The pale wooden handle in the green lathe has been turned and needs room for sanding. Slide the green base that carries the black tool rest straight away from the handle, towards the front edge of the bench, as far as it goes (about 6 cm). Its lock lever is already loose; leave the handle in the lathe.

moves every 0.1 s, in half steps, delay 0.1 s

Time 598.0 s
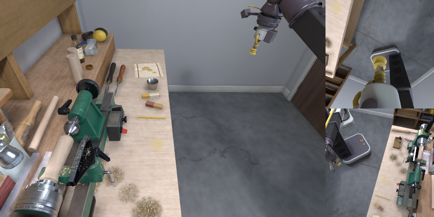C541 R579570409490599500573507569040e595532389

hold
R492504494503498503500
R479512483504494509500
R462520466508490514500
R447528454514488521500
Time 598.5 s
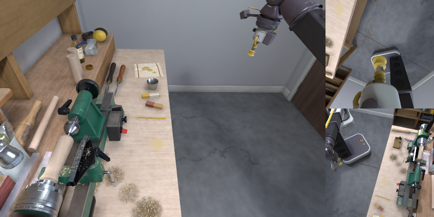C541 R576572406485599503570509571040e594535385

R436534442517484527500
R430538437518482529500
R425538435518482530500
R425538435518482530500
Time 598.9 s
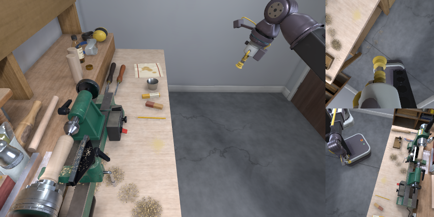C541 R562579394466593512559512580040e591544369

R425538435518482530500
R426540436518482530500
R423540435518482530500
R425540435520480530500
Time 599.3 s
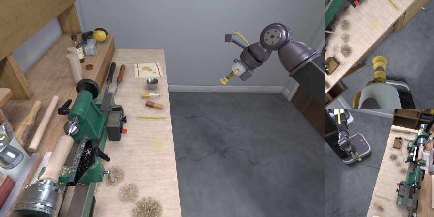C541 R547587381446582517546512588040e587556354

R426540436520480530500
R425538435519482532500
R425538435518482530500
R427540434518482530500
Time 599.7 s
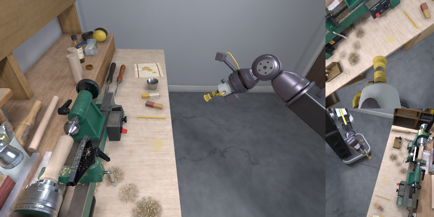C541 R532595368428566519532508594040e583570341

R426540436518480530500
R426540436518482530500
R426538436518482530500
R425538435518482530500
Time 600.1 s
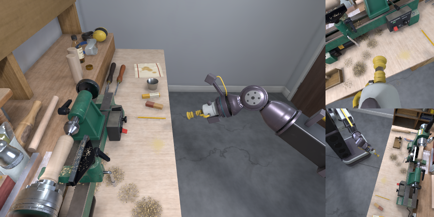C541 R517603355413547516518501598040e577585331

R425540435518480530500
R426540436518480530500
R425540435518480530500
R426540436518482530500
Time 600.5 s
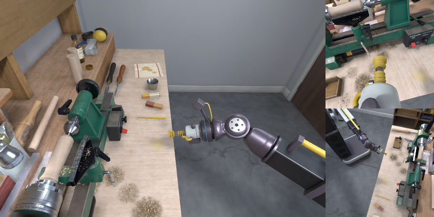C541 R502611342404527508506491599040e568600323

R428538438518482530500
R436534444517484527500
R446528452514486523500
R460520465510490516500
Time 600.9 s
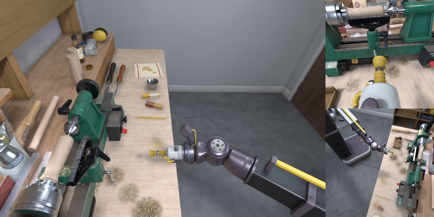C541 R489618331400508500498480598040e558614317

R476512477507492511500
R489504490
hold
hold
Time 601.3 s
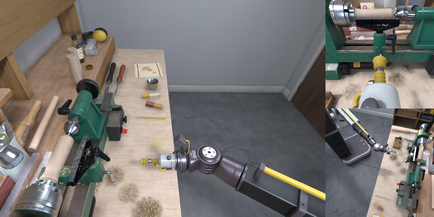C541 R486620328400503497496477597040e555617316

R479504499
R454510499
R431516497
R421520498
R417520497
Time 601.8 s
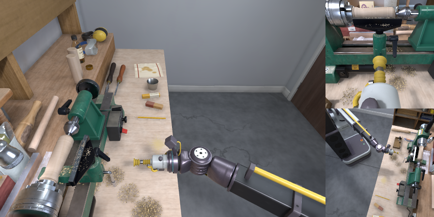C541 R476622327400503496496477597040e544620316

R417518497500502500460
R427512496
R440506499
R458502498
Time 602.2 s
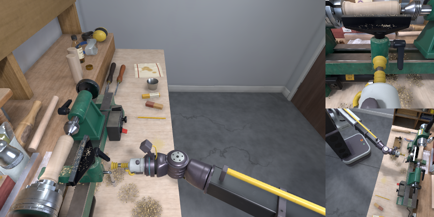C541 R461625327400503497497477597000e529622316

R473500499
R485500500
R490500501
hold
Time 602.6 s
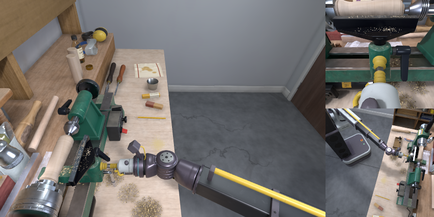C541 R455625327400503497497477597000e525622316

hold
R504500501
R513500501
R523500500
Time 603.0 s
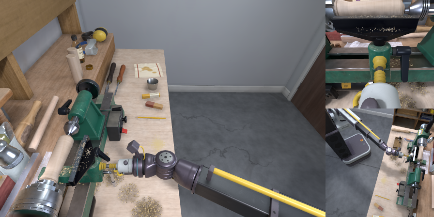C541 R455625327400503497497477597000e526622316

R535500501
R546500501
R549500500
R549500500
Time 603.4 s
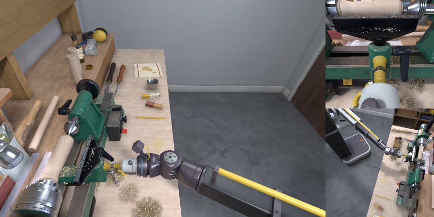C541 R460625327400503497497477597000e532622316

R548500500
R543500499
R539500500
R533500500
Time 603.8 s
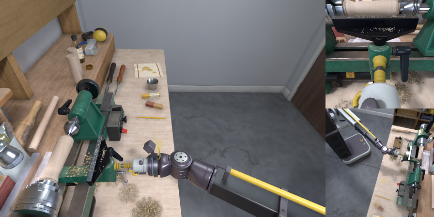C541 R468625327400503497497477597000e538622316

R527500499
R523500500
R518500499
hold
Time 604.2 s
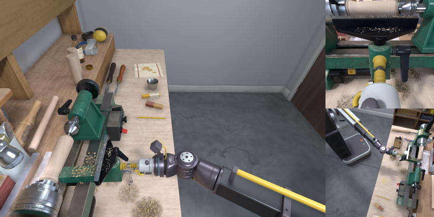C541 R471625327400503497497477597000e540622316

hold
hold
R516498500500500500530
hold
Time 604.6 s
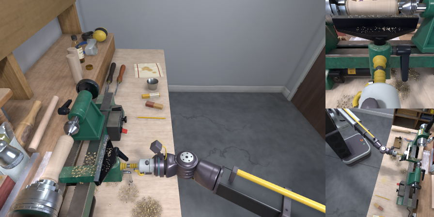C541 R471625327400503497497477597000e540622316

hold
hold
hold
hold
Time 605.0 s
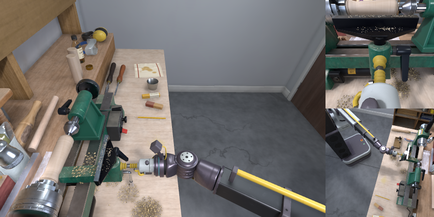C541 R471625327400504497497477597000e540622316

hold
hold
R500502498
R504500499
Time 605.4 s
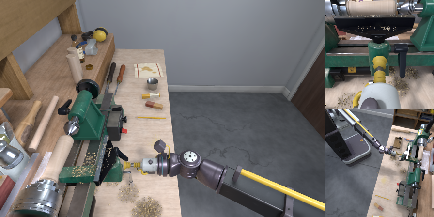C541 R473625328400503498497477597040e543622316

R510500498
R522496498
R537492501
R559484503
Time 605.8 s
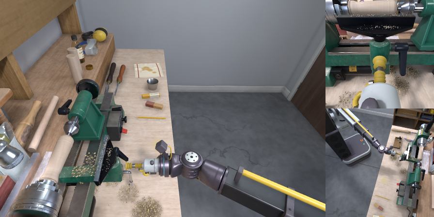C541 R476625327400503497496477597040e546621316

R573476504
R582468504
R581464502
R573464502
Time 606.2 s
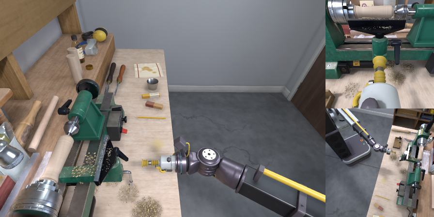C541 R490620328400503497497477597040e561617315

R560470501
R542476502
R527486501
R512494499
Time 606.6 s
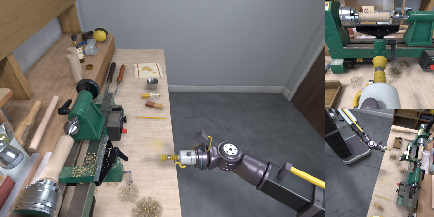C541 R501614328400503497497477597040e570612315

hold
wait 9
R500498500
hold
hold
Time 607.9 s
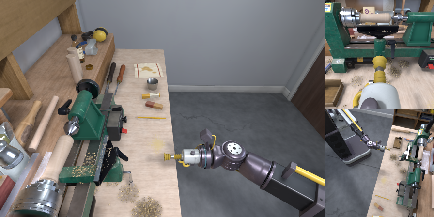C541 R502614328400503497497477597040e570612315

hold
hold
hold
hold
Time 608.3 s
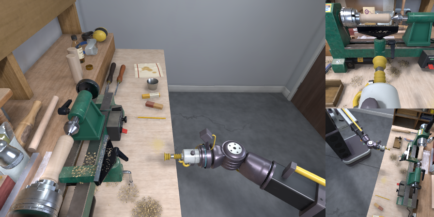C541 R502614328400503497497477597040e570612315

done
